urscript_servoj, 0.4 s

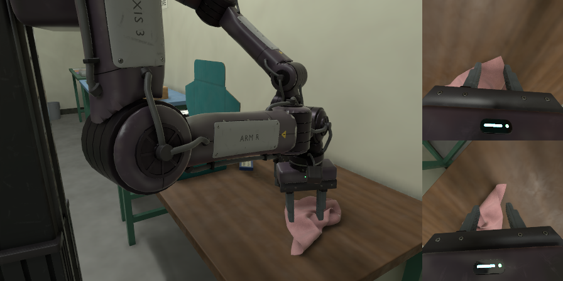R joints -3 7 -22 91 -9 -80 -36, 427 -114 88, 11 -1 -99, -92 38 -11, 51. L joints 72 8 -122 63 -50 -5 85, 492 66 79, 6 1 -100, 89 44 6, 43. Torso joints 944. Base. Camera 51 -548 446, 32 89 -33, 94 -34 0
servoj([-0.0571, 0.1142, -0.3757, 1.5907, -0.1608, -1.3886, -0.6298]) # right
rq_move(138) # right
servoj([1.2516, 0.1481, -2.1215, 1.1008, -0.8789, -0.0907, 1.4890]) # left
rq_move(156) # left
set_torso([0.944])
set_base([0.000, 0.000, 0.0000])

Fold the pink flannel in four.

servoj([-0.0137, 0.1027, -0.3505, 1.4851, -0.3094, -1.3530, -0.7803]) # right
servoj([1.1947, -0.0005, -2.1999, 0.8343, -0.8399, 0.0670, 1.2376]) # left
set_base([0.000, 0.000, 0.0001])
